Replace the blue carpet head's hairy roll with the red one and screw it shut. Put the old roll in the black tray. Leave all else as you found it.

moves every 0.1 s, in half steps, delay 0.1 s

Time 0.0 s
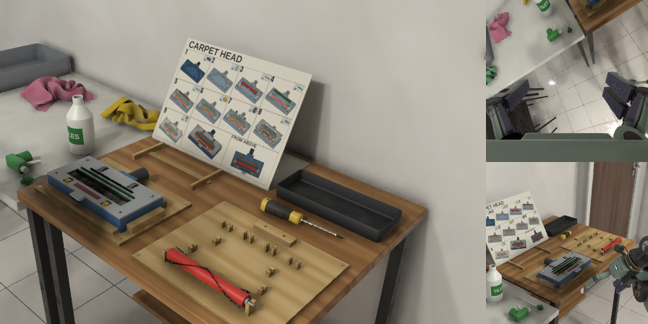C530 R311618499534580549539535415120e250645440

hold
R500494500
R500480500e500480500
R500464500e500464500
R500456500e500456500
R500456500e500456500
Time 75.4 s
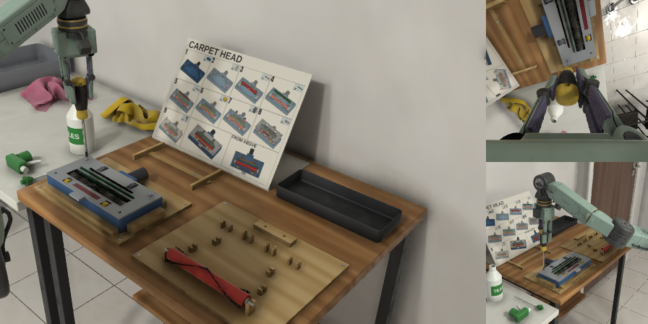C530 R410620544500600500414500449031e368596473

R498504502e499486494
R500506500500498500500e497492497
R498508500500488500500e495498497
R500508500500472500500e498498498
R500504500500436500500
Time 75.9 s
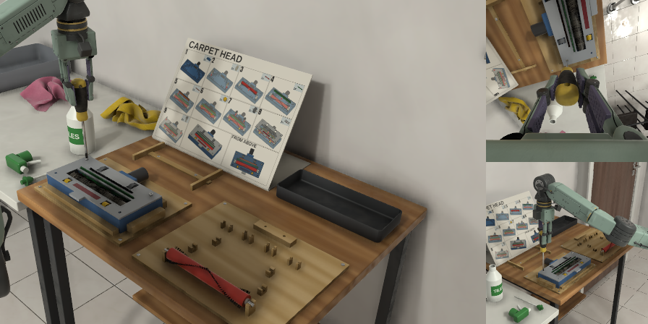C530 R410621544500600500416500445031e368593472

R500502500500402500500
R500502500500384500500
R500502500500382500500
R502502500500382500500
R502502500500382500500
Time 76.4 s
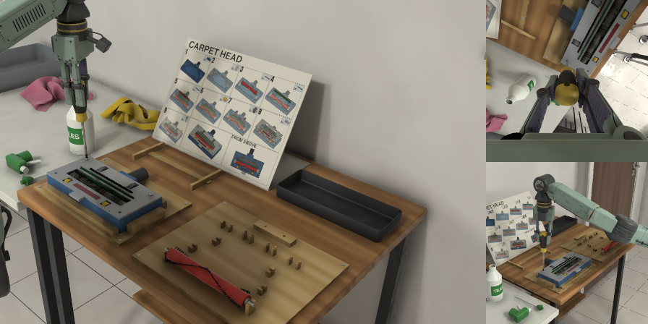C530 R410621544500600500497500400031e368590470

R502502500500384500500
R502502500500382500500e497496495
R502502500500380500500
R502502500500382498500
R500502500502380498500
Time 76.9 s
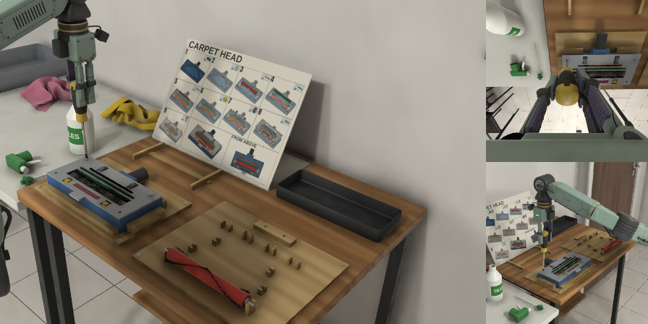C530 R410621544499600500581500441031e368588470

R500502500502380500500
R500502500500382500500
R500502502500384500500e501496496
R500502500500382500500e497510503
R500502500500380500500
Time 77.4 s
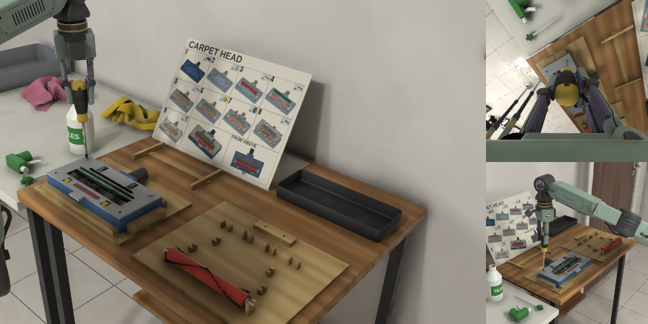C530 R410621544500600500584500554031e368585468

R500502500500382500500
R500502500500382500500e498506502
R500502500500382500500
R500502500500384500500e500500500
R500502500500382500500e499508504
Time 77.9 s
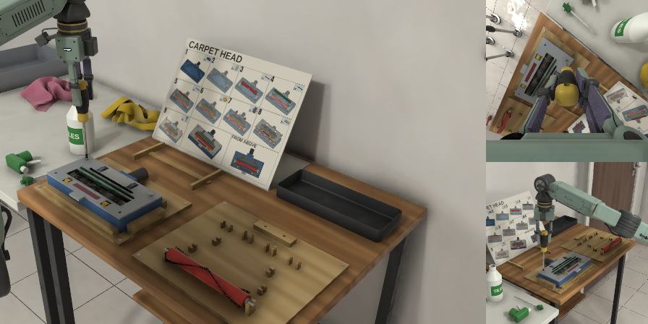C530 R410621544500600500500500600031e368585468

R500502500498390500500
R500494500498434500500
R500488500498488500500
R500486500500550500500
R500494500500596500500
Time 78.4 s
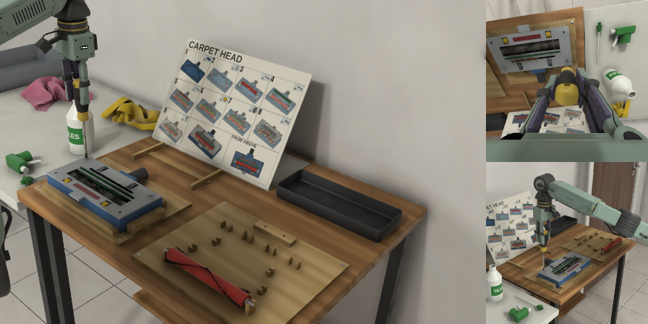C530 R410620544500600500439500579031e369585468

R498500500500614500500
R500500500500614500500
R500498500500612500500
R500498500500614500500
R500500500500616500500
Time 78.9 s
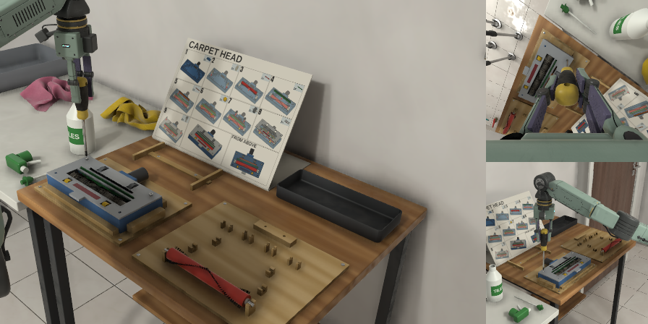C530 R410619544500600500526500597031e368588470

R500500500500614500500
R500500500500614500500
R500500500500614500500
R500500500500614500500
R500500500500614500500
